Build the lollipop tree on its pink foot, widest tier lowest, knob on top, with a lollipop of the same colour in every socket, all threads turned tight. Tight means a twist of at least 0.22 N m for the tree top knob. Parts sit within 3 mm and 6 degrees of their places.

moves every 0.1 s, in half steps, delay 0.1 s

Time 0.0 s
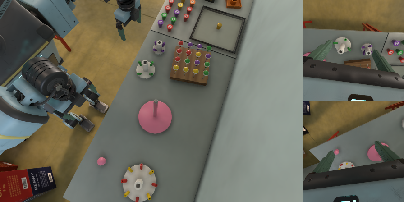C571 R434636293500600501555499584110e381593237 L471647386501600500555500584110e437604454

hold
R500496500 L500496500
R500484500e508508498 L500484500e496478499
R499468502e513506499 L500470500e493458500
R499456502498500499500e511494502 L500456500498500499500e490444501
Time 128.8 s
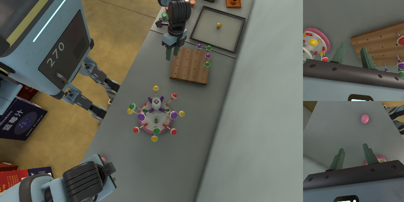C571 R457650235500600500444500583050e385588208 L522665366498597477574517566041e495603450

L548516591525502498500e492490516
L549512589525502498500e493490514
L541514577523502498500e496494509
L532514561518500498497e496496507
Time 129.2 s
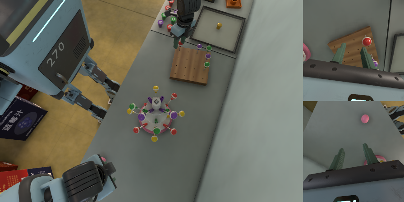C571 R457650235499600500444499583050e385588208 L531668385499600495575504566041e493602453

L519506534511500498500
L505502511
hold
hold
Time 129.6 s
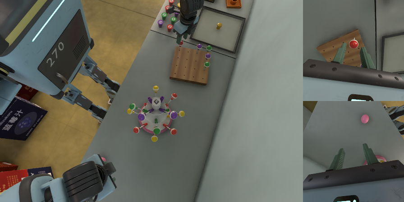C571 R457650235499600500444499583050e385588208 L533669389499600500575500566038e493601454

hold
L500500500
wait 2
L502522501
L502544501
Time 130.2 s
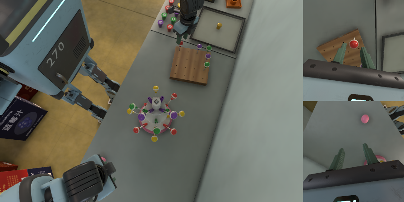C571 R457650235499600500444500583050e385588208 L534672390500600500575500566038e493602453

L500552500
L500542500
L500524500
hold
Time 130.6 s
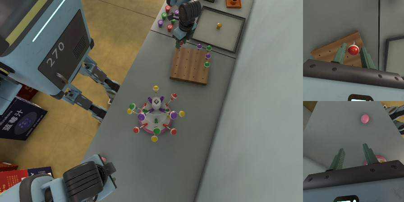C571 R457650235499600500444499583050e385588208 L534679390499600500575500566038e493605452

hold
L500500500498500499482
hold
hold
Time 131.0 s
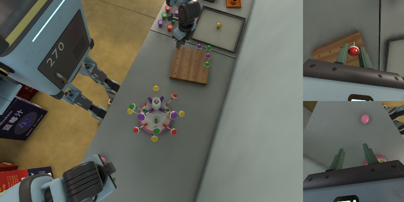C571 R457650235499600500444500583050e385588208 L534680390500600499575500566025e493605452

hold
L500494500
L498466499500500500494
L496438495
L483430479497500498500
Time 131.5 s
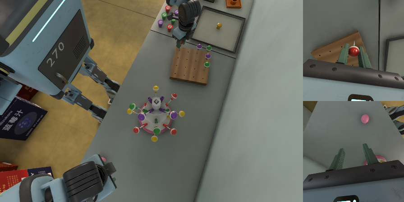C571 R457650235499600500444500583050e385588208 L533673389500600499575500566025e492603454

L465440458494500494500
L448466437489500491500e505490496
L441490423486502488500e508500488
L435504417485502490500e510510481
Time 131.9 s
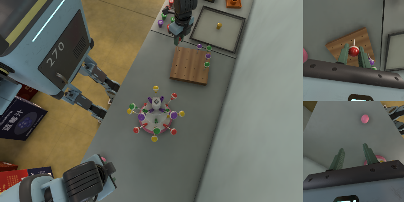C571 R457650235499600500444499583050e385588208 L524665377507599492575500566025e493601453

L435502417483500489500e513516473
L433504416483500489500e516520468
L435502417484502487500e519522460
L435500417484502487500e518524450
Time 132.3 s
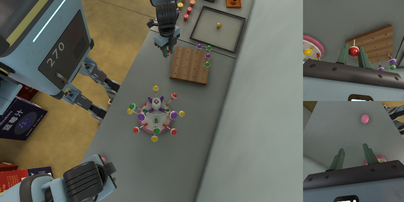C571 R457650235499600500444499583050e385588208 L512666361515597482575501566025e497605446

L434502418486500488500e518528443
L435502417486500488500e518530436
L435502417484502487500e517534427
L435502417484502487500e513538422
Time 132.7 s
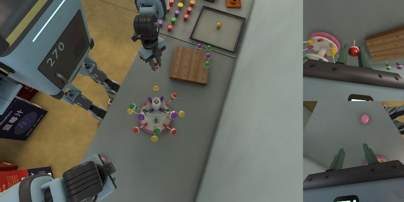C571 R457650235499600500444499583050e385588208 L496666341525592471576500565025e501611432

L436502420484500487500e508540415
L435500417484500487500e503538408
L437504421486502488500e495538409
L454510432489502491500e490534424
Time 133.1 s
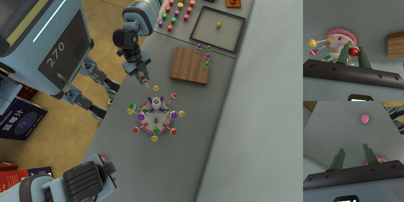C571 R457650235499600500444500583050e385588208 L484666325532587462576500565025e501620412

L473518446492500495500e490528446
L488512471495500497500
L497504491
hold
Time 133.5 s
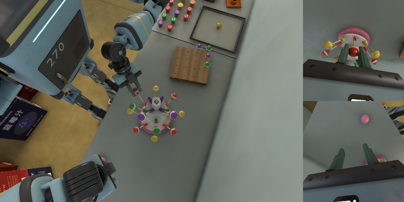C571 R457650235499600500444500583050e385588208 L479668315536583457576500564025e500623405

hold
hold
hold
L506506499498500499500
L511512498497500498500
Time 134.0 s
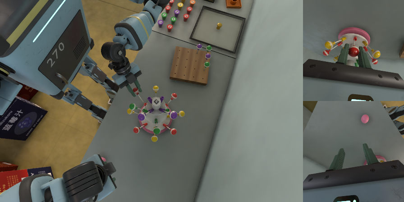C571 R457650235499600500444499583050e385588208 L479669315536583457576501564025e500624405

L513518494
L511520490
L510522488
L510524488
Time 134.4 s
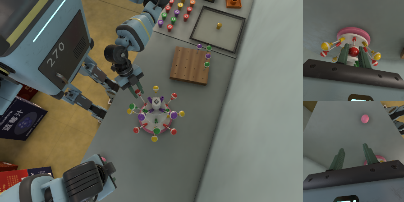C571 R457650235499600500444500583050e385588208 L482673314536582456576501564025e499625406

L508516491
L502506497500500500522
hold
hold
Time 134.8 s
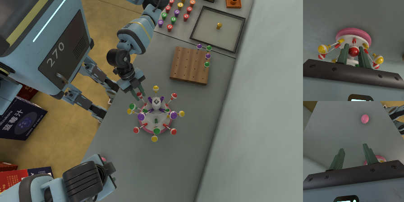C571 R457650235499600500444500583050e385588208 L483675313536582456576501564046e499626405

hold
L498494503
L491470518
L489446536500502500500e514470526
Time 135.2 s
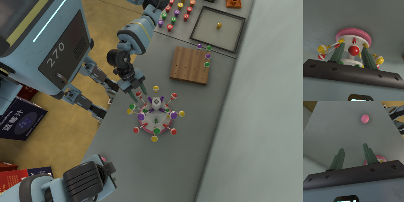C571 R457650235499600500444499583050e385588208 L482673314536582456576501564047e499626406

L510438554502506501500e519452555
L537442567503510502500e518442586
L561452571505512503500e510440605
L575466568505514503497e499442607
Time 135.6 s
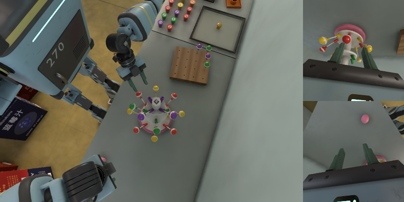C571 R457650235499600500444499583050e385588208 L488661327532584456581500559047e502614422

L585476560506516502500e490446599
L591488555506516502500e485456586
L595498545503514502500e483466566
L598508540505514503500
